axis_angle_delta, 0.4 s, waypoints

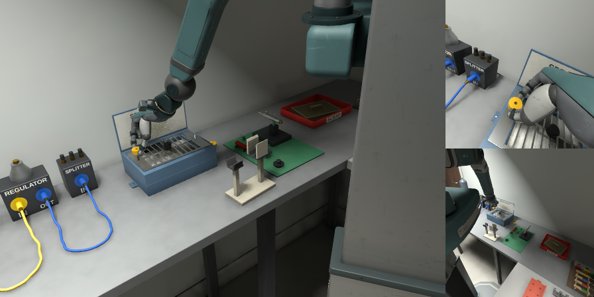R 76 676 109, -34 21 -92, 53 85 0, 12, tips 15 28 124, 15 65 125, 7 45 62. Camera -653 119 590, 80 33 -49, 35 -93 -7

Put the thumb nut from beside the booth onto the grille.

position: 0.0 0.1 -1.1; rotation: 0.93 0.37 0.00 0.5; gripper: 0.0; thumb: 0.1 0.8 -0.2; index: 0.1 -0.9 -0.2; middle: 0.0 0.0 0.1
